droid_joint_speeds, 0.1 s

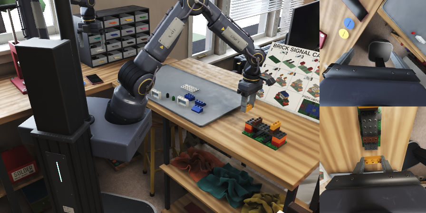R joints 32 27 -43 91 14 51 46, 252 -613 111, 0 1 -100, -85 52 0, 46. L joints -20 17 -9 98 -18 71 19, 433 186 269, 0 0 -100, 0 -100 0, 110. Torso joints 529. Base. Camera -863 -585 700, 84 27 -48, 29 -96 -3

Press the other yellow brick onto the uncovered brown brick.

[0.45, 0.20, 0.11, -0.38, 0.19, 0.17, -0.29, 0.67, 0.00, 0.00, 0.00, 0.00, 0.00, 0.00, 0.00, 0.00, 0.000, 0.000, 0.000, 0.00]
